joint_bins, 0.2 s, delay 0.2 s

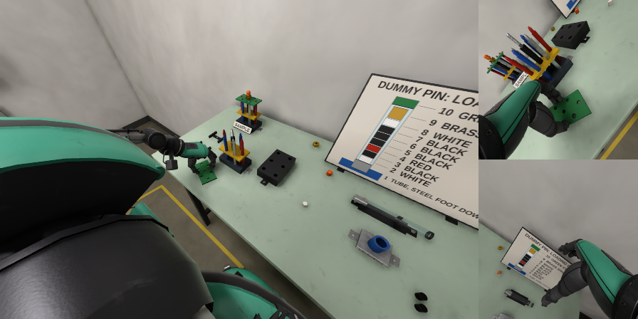R joints 123 25 -78 72 -100 96 -134, 563 -88 1314, 0 0 -100, 100 0 0, 96, tips 15 -12 123, 21 106 124, 4 106 125, -13 107 122, -28 104 102. L joints 77 117 -105 125 92 -23 -24, 311 424 869, 3 3 -100, -92 38 -2, 42, tips 15 -18 125, 24 -73 125, 6 -76 125, -10 -42 57, -22 -42 52. Torso joints 283. Base. Head 39 43. Camera 100 51 1338, 51 46 -73, 62 -78 -5

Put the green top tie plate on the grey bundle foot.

128 128 128 128 128 128 128 255 128 128 128 128 128 128 128 128 128 128 128 128 128 128 128 135 133 129 131 129 119 128 48 128 128 128 128 128 128 128 128 128 128 128 128 128 128 128 128 128 128 128 128 128
